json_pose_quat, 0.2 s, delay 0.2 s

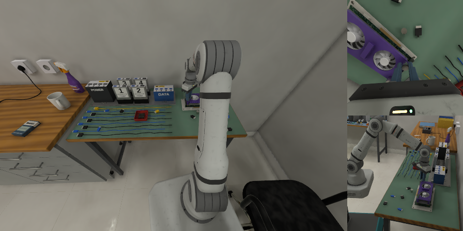R 601 -124 93, 0 0 -100, -57 82 -1, 17. Camera 1 131 590, 67 -17 -72, -24 -97 0
{"arm": {"position": [0.601, -0.124, 0.093], "rotation": [0.002, -0.301, 0.953, -0.003], "gripper": 0.017}}

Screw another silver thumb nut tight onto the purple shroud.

{"arm": {"position": [0.602, -0.124, 0.093], "rotation": [0.003, 0.150, 0.989, 0.001], "gripper": 0.000}}
